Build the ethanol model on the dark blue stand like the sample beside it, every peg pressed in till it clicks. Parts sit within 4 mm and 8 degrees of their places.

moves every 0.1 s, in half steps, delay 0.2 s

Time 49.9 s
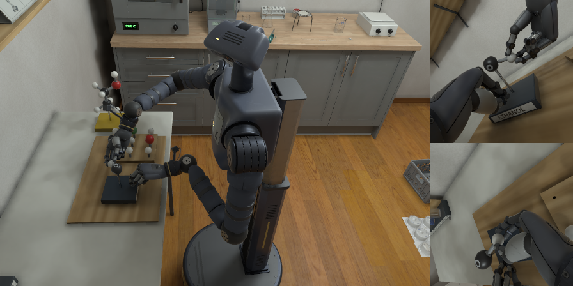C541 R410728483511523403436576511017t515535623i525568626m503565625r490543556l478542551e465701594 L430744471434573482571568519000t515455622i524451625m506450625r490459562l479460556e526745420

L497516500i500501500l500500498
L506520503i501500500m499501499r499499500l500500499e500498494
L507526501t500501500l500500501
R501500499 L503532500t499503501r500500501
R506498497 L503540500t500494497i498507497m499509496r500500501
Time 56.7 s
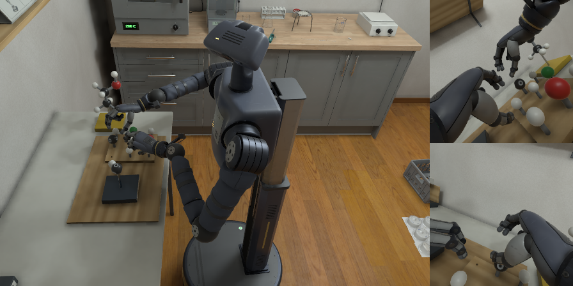C541 R403723529454573450421441486043t515518625i524575625m506576625r490540566l479539559e506705609 L423734512438572531564570468059t515490624i524417625m506416625r490460566l479461559e501739418

L499504499
hold
hold
Rt500506500i500496500m500495500 L490512505t500492500i500509500m500508500
L481522509t500489500i500512500m500512500
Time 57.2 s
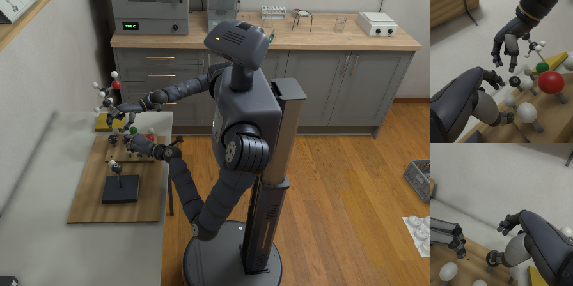C541 R403724531451574454422439485043t515518625i524575625m506576625r490540566l479539559e507706608 L422737513438572532564570467059t515490624i524417625m506416625r490460566l479461559e501740419

Rm500495500 L482518508t500489500i500512500m500512500
Rt500505500i500496501m500495500 L490510505t500490500i500512500m500512500
Rt500504500m500495500 Lt500490500i500512500m500511500
R501500499t500505500i500496500m500495500 Lt500490500i500505500m500510500
Rt500505500i500493500m500495500 L500500500t500491500i500505500m500505500
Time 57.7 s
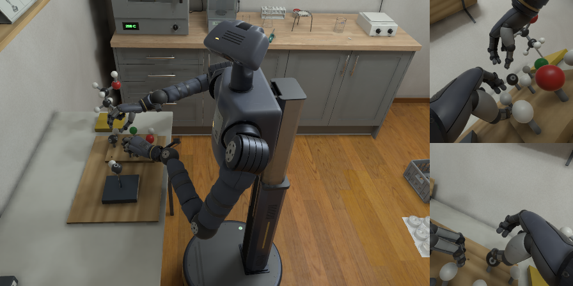C541 R403724531451574454422439485032t515524625i524571625m506570625r490540566l479539559e507706608 L419741515438572531564570467034t515479624i524430625m506430625r490460566l479461559e500740421

Rt500505500m500495500 Lt500499499i499502499m500500499
Rt499505500i500494500m500495500 Lt500495498i499505499m500503498r500500499l500500499
Rt499505500i500493500m500495500 L500498500t501491497i499507498m500505497r500500497l501500497
Rt500505500i500494500m500495500 L500482500t501489497
R500500500t500505500i500494500m500495500 L500462497501500499500t501489497i499507498m500506498r500500497
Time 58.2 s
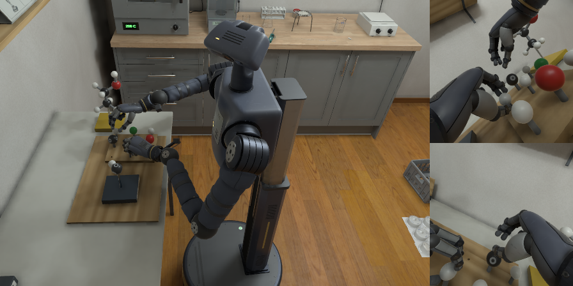C541 R403724531451574454422439485015t515532625i524562626m506561625r490540566l479539559e507706608 L419741515438572531564570467022t515474624i524436626m506436625r490460565l479461559e500740421

Rt500505500i500493500m500495500 L492442485508500488500t501489497r500500497l501500497e465484485
R500500497501502499500t500505500i500493500m500495500 L486432471516500477500e453476474
R504502487504506498500t500506500m500495500 L479434454524502465500r500500497
R507504474508510497500t500504499i499496499m500498500 L476444443529502456500r500499497l500500498
R513504455515518495500t501508497i499496498m500496498r500500498l500500499 L473450438532502453500
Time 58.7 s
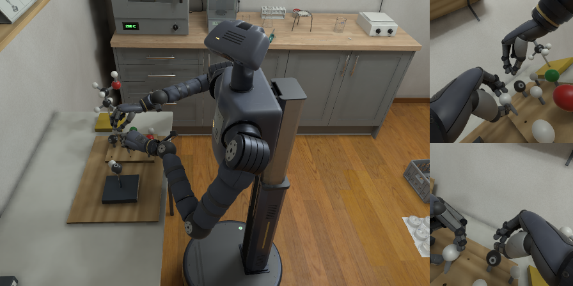C541 R403724531451574454422439485000t515538625i524553626m506554625r490540566l479539559e507706608 L417729512444575536570566472021t515473624i524437625m506437625r490460561l479461555e494736418

R520506440521526492500t501511496i499495498m500495498r500500497l501500497e475584426 L474454436533500452500
R525508425526532492500t501508497m500496498 L473460432533500452500r500499498l500499499
R527512414529534491500t500504499i499498499m500499499r500500497 L471464425532498453500
R538518405531528498500i499498499m500499499r500500497l500500498 L470468417530496457500
R547524403531518507500l500501498e494560376 L470474408529494462500r499499499l500499499
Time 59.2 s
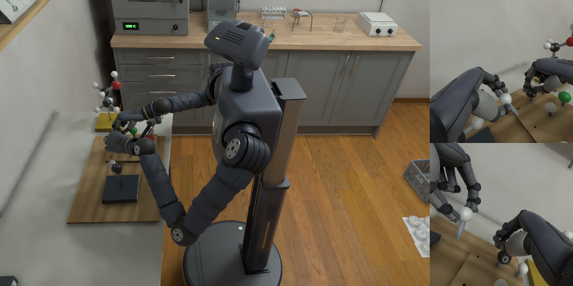C541 R407726519448582476417445492000t515543624i524550626m506551625r490540563l479539557e502725591 L412716496478577559592537486021t515473624i524437625m506437625r490459558l479461553e484728405

R557530414528500520500r499501498e522532434 L471482401527490465500
R559534426521482530500e545510492 L474490398524488468500
R558538439516470536500e550494531 L480506403527484468500
R555538445512464535500r500501500 L484522410531480469500
R550534430504464528500 L493540421535476467500
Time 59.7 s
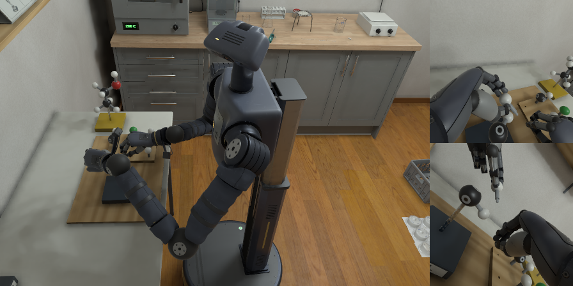C541 R421733494434575501426435481000t515543624i524551625m506551625r490541560l479540555e506739569 L404709468498561579600501501021t515473624i524437625m506437625r490458556l478459551e487722389

R539526412498472517500 L502550435537474466500
R516510401489490498500 L509558449538474467500
R492498401481506480500e486532387 L511560461538474470500
R477502415479514473500e482524386 L513560471534478471500
R471514433483512477500 L514552478530480473500
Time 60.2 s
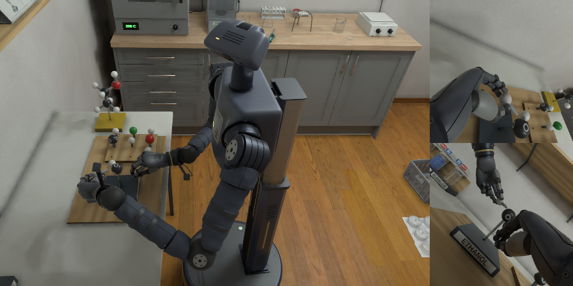C541 R431739474424564485443425468000t515543624i524551625m506551625r490541560l479540555e511741564 L404719452494535593594471517021t515473624i524437625m506437625r490458556l478459551e500728386

R473526462489508488500 L518542492527482476500
R480532487496502496500 L522530506523484480500
R492528500 L522510523512490489500
R502524504 L519494530
R506522503 L511492521
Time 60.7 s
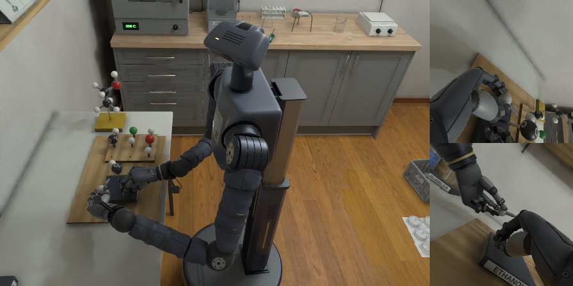C541 R425744458434573483429432482000t515543624i524551625m506551625r490541560l479540555e507745543 L408731447481510598580445521021t515473624i524437625m506437625r490458556l478459551e513734390

R501526501t501505498i499495498m500496498 L505498507500502500500
R500528500t501506497i498492497m499493497r500501498l500500499
R497530500r500501497l500501498 L496502499
R497528500t501501499m499493497
Rt501497501i498492498m500494498
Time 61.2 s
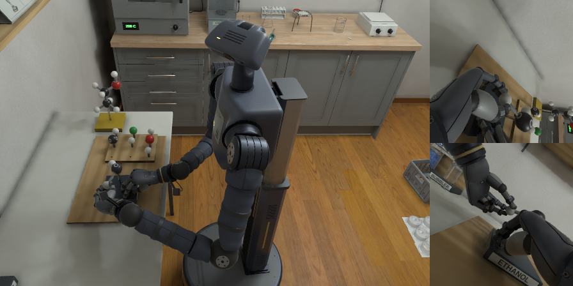C541 R426748459433572482430431482000t515550621i525553626m507555626r490541560l479540554e509744545 L411730452480509598580443521021t515473624i524437625m506437625r490458556l478459551e515735392

Rt501498502r500500501
Rl500499501
hold
hold
hold
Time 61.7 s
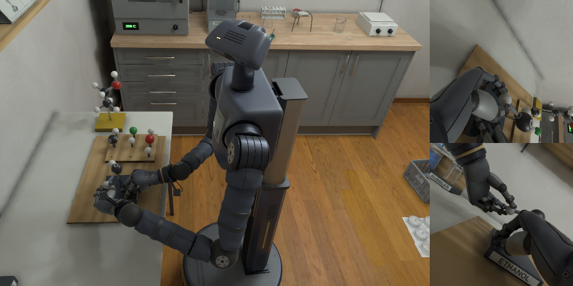C541 R426748459433572482431430483000t515551621i526552626m507555626r490542559l478541553e509745545 L411730452481509598580443521021t515473624i524437625m506437625r490458556l478459551e515735392

hold
L494502497
L491504498
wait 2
L496502499503500500500
L496502502504500498500
L497502503
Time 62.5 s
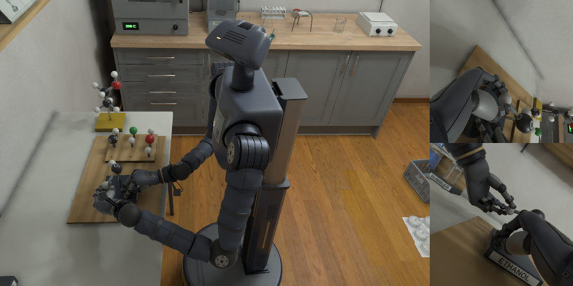C541 R426748459433572482431430483000t515552621i526552626m507555626r490542559l478540554e509745545 L410730452481509598580443521021t515473624i524437625m506437625r490458556l478459551e514735392

L499500504
L499500504
L499500507
L499500507
L499498507
